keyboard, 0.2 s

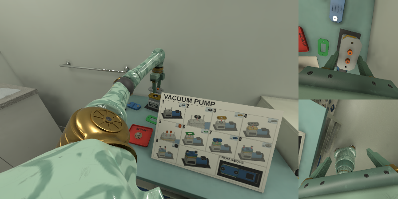R 399 332 -91, 0 100 0, 39 0 -92, 110. L 50 353 668, 0 100 1, 50 -1 87, 56. Base. Head 67 33. Camera 1354, 0 55 84, 100 0 0

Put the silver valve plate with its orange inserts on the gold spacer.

L> a1 f6 x9
